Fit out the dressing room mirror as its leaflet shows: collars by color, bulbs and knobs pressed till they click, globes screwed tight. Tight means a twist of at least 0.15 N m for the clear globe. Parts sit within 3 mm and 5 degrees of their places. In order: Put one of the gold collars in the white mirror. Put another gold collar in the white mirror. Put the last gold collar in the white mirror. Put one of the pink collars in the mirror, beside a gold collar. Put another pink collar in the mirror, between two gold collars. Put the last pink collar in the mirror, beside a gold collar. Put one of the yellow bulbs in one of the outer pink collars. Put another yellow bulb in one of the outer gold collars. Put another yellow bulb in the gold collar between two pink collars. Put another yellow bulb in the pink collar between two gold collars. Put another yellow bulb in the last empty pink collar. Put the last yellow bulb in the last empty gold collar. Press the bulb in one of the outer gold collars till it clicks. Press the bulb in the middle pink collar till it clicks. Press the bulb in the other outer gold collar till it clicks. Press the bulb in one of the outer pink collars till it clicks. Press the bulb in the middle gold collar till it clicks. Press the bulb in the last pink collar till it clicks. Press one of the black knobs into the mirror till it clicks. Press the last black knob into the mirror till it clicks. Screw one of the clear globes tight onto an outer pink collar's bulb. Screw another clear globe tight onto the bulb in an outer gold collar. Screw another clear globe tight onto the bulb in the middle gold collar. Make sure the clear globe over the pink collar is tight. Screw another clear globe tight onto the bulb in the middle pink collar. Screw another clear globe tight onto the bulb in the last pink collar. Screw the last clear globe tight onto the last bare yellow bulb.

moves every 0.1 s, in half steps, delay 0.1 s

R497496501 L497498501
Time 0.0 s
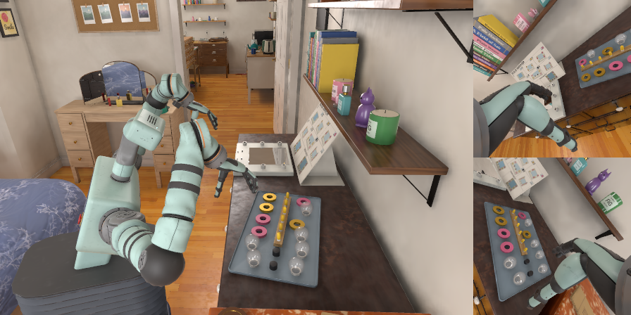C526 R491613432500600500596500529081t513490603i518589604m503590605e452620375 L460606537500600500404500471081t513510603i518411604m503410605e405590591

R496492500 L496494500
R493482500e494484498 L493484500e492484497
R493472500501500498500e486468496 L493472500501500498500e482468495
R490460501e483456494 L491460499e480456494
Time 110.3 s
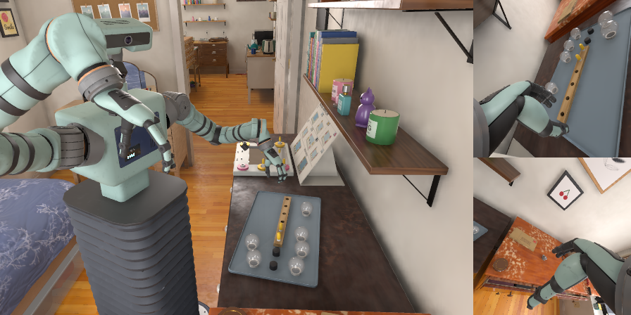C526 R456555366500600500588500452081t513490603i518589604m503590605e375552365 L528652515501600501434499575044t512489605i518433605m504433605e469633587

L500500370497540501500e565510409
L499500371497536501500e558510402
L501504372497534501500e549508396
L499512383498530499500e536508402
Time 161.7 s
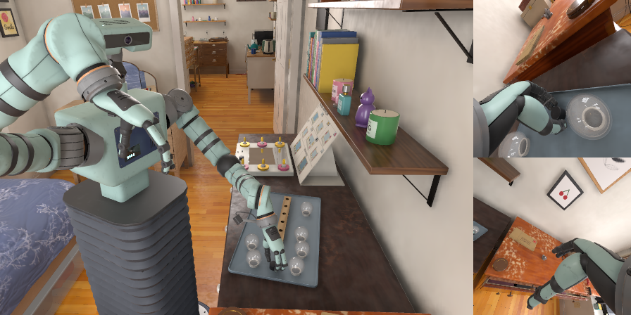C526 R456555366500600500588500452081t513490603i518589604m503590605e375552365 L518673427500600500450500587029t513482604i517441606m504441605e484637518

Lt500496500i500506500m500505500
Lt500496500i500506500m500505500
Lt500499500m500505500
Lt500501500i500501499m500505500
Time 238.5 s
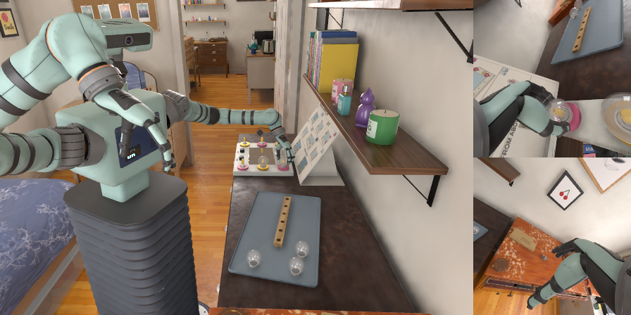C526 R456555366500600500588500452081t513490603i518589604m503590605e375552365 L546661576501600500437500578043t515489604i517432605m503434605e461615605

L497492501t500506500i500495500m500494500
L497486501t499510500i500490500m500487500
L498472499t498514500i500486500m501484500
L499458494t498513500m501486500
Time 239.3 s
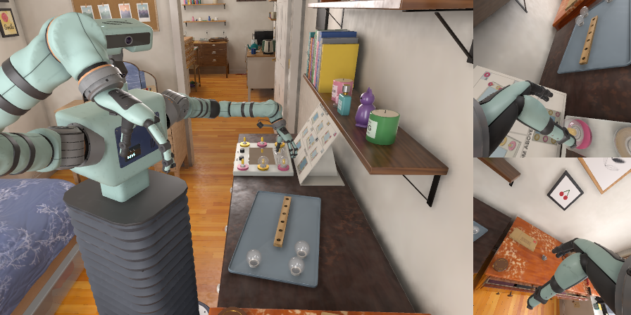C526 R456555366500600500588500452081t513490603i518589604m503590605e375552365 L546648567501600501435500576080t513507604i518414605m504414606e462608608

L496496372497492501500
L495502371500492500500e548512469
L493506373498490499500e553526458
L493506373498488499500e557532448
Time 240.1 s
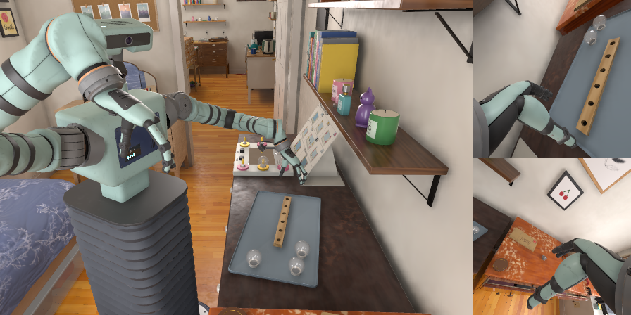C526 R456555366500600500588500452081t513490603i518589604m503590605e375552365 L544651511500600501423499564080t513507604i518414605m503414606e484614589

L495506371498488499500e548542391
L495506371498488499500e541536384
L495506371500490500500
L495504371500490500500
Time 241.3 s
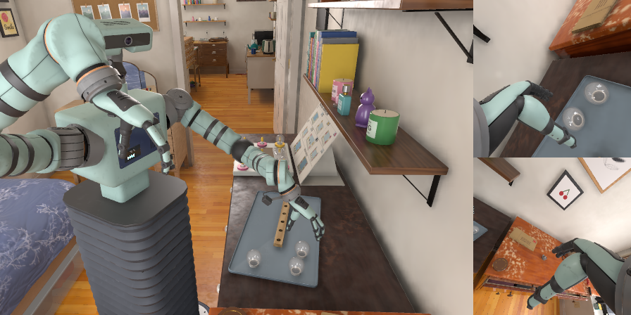C526 R456555365500600500588500452081t513490603i518589604m503590605e375552365 L542655439500600501412499547080t513507604i518414605m503414606e498623522

hold
hold
hold
hold
hold
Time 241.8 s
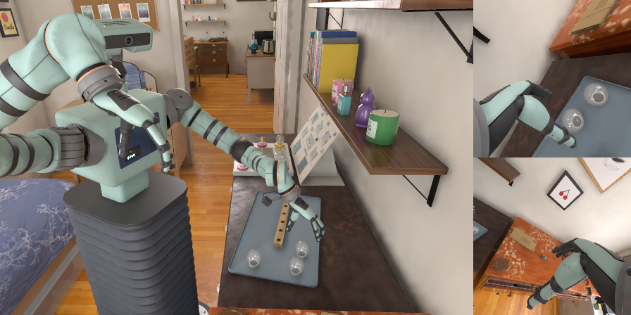C526 R456555366500600500588500452081t513490603i518589604m503590605e375552365 L542655439500600500412500548080t513507604i518414605m503414606e498623521

L500498504
hold
hold
hold
L501516503t500495500i500505500m500504500
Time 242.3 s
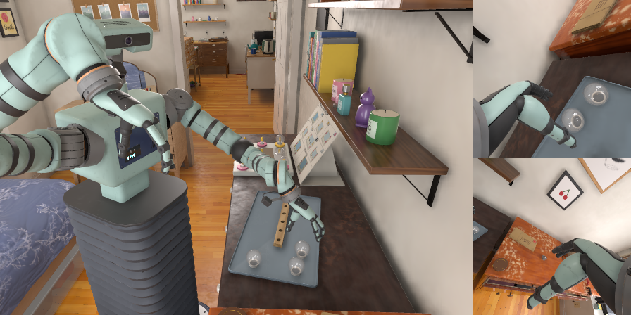C526 R456555366500600500588500452081t513490603i518589604m503590605e375552365 L542656439500600500412500548080t513507604i518414605m503414606e498623521

L502536501
L501546503t499495500i500504500m500504500
L498546503t499496500i500504500m500504500
L498536503t500495500i500504500m500504500
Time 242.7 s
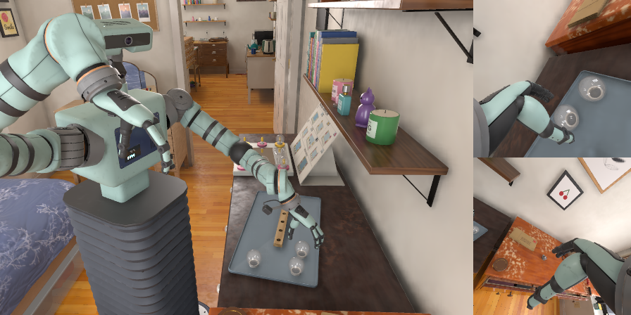C526 R456555366500600500588500452081t513490603i518589604m503590605e375552365 L542664439500600501412500548071t513502605i517419605m503418605e496625521

L501524503i500504500m500504500
L499510502t500496500i500504500m500505500
Lt500496500i500504500m500505500
Lt500496500i500504500m500505500
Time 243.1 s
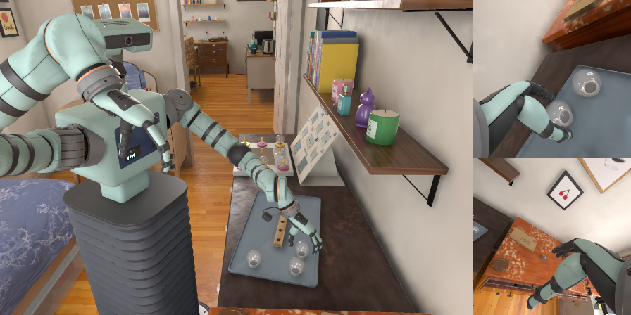C526 R456555366500600500588500452081t513490603i518589604m503590605e375552365 L542669439500600500412500548061t513497605i517425606m503424605e495627521

Lt500496500i500504500m500505500
Lt500496500i500504500m500505500
Lt500496500i500504500m500505500
Lt500496500i500504500m500505500
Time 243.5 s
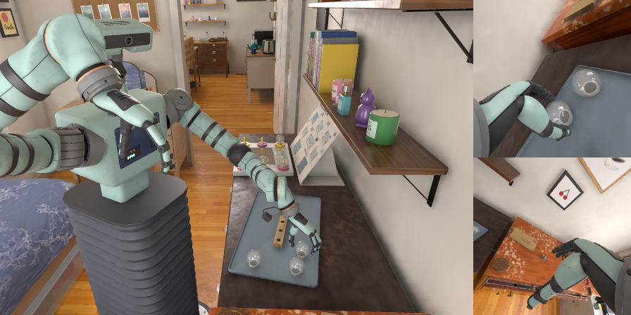C526 R456555366500600500588500452081t513490603i518589604m503590605e375552365 L542669439500600500412500548051t513493605i517429606m504429606e495627521

Lt500496500i500505500m500505500
Lt500496500i500505500m500505500
Lt500496500i500505500m500505500
Lt500499500i500501500m500501500
Lt500494499i500503499m500501499
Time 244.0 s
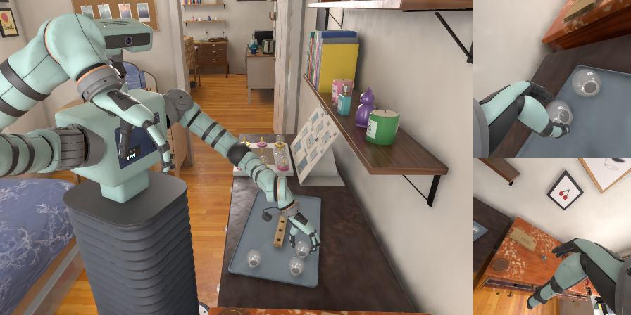C526 R456555366500600500588500452081t513490603i518589604m503590605e375552365 L542669439500600500412500548043t513490605i517434606m504435606e495627521

Lt500489499i500505499m500502499
Lt500488499i500506499m500503499
L500494504t501488499i500507499m500505499
L500476504i500508499
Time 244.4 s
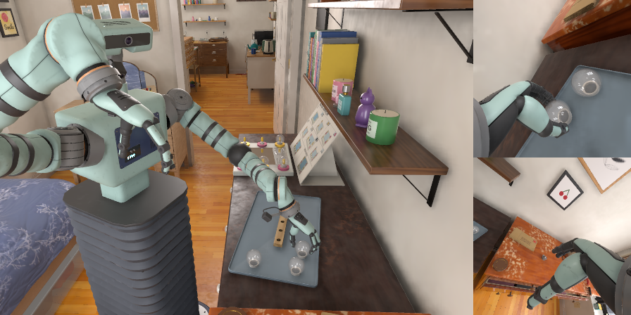C526 R456555366500600500588500452081t513490603i518589604m503590605e375552365 L542669439500600500412500548042t513488605i518434605m503435605e495627521

L500454504
L498426515500496500500
L496404533499492502500e520478520
L493410567499488502500
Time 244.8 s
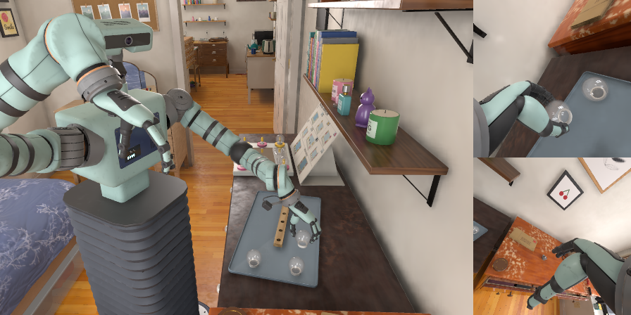C526 R456555366500600500588500452081t513490603i518589604m503590605e375552365 L542660441500600500411500546041t513488605i518435605m503435605e497625522

L492428602502484501500
L491456622502480501500
L490480631502478501500
L489492633502478501500
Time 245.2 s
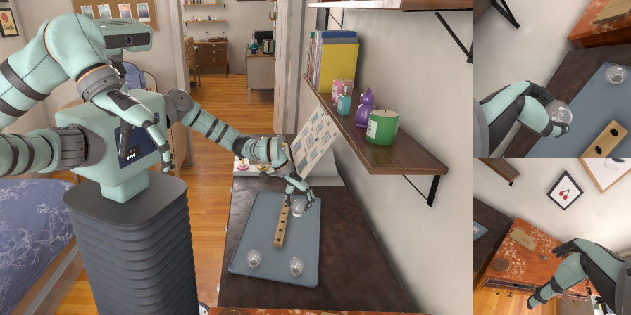C526 R456555366500600500588500452081t513490603i518589604m503590605e375552365 L540644464500600499406500534041t513488605i518435605m503435605e499626537

L489498633502478501500
L489500633502476501500
L488498635502474501500
L488498635503474502500
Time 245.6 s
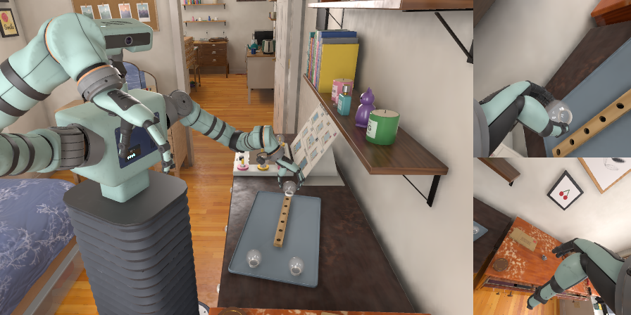C526 R456555366500600500588500452081t513490603i518589604m503590605e375552365 L538644492500600499402500517041t513488605i518435605m503435605e493629559

L491498634503474502500
L491500634502472501500
L488500635502472501500
L486498633502472501500
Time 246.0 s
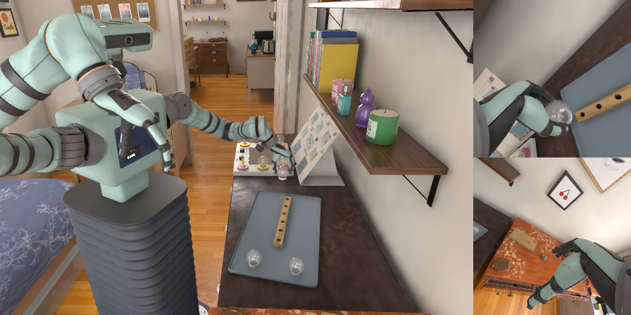C526 R456555366500600500588500452081t513490603i518589604m503590605e375552365 L536644522500600499400500497041t513488605i518435605m503435605e483626582

L489498633502472501500
L489498633502472501500e426480564
L489498633502472501500e423488550
L488498635503472499500e424492542
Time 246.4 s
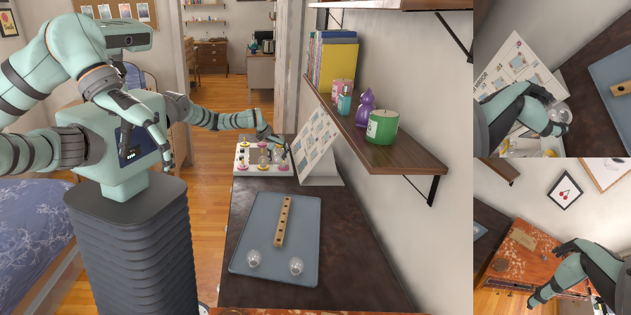C526 R456555366500600500588500452081t513490603i518589604m503590605e375552365 L534644550499600499403499477041t513488605i518435605m503435605e467621599

L488498635503472499500e427494532
L488500635502472501500e433498524
L489498633503474499500
L486498633503474499500
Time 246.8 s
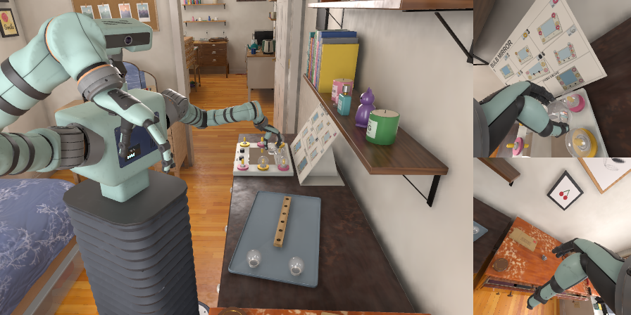C526 R456555366500600500588500452081t513490603i518589604m503590605e375552365 L532644576499600499408499460041t513488605i518435605m503435605e450620606

L486498633503474499500
L488498635503476499500
L488498635502476501500
L486500633502478501500
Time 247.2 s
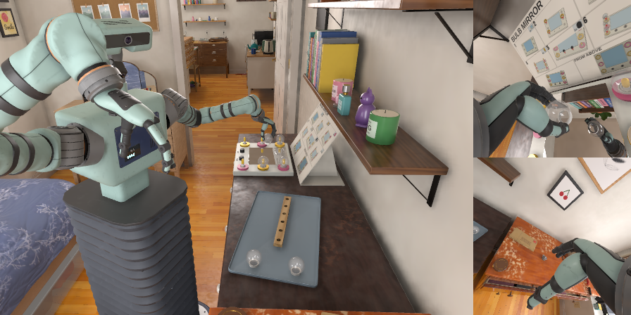C526 R456555366500600500588500452081t513490603i518589604m503590605e375552365 L530644609499600499418499442041t513488605i518435605m503435605e441619609

L487498632503480499500
L487500625503482499500
L487502610503484499500
L489502581503488499500
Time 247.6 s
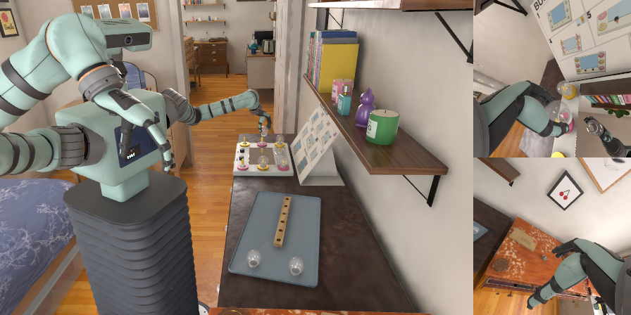C526 R456555366500600500588500452081t513490603i518589604m503590605e375552365 L528644636499600499427498431041t513488605i518435605m503435605e439616610

L493504552
L496502526
L497498508501498498500
hold
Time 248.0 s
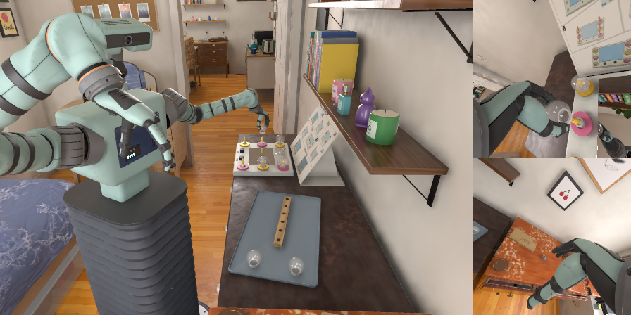C526 R456555366500600500588500452081t513490603i518589604m503590605e375552365 L527646646499600499430499429041t513488605i518435605m503435605e440615611

hold
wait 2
L497496498
hold
hold
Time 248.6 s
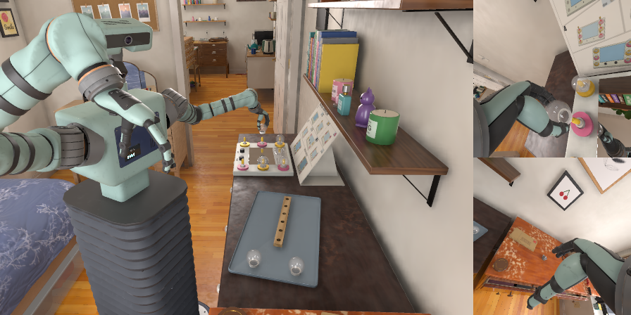C526 R456555366500600500588500452081t513490603i518589604m503590605e376552365 L527646646499600499430499428041t513488605i518435605m503435605e440615611

hold
L498514496
L496534495
L495548497
L497554498
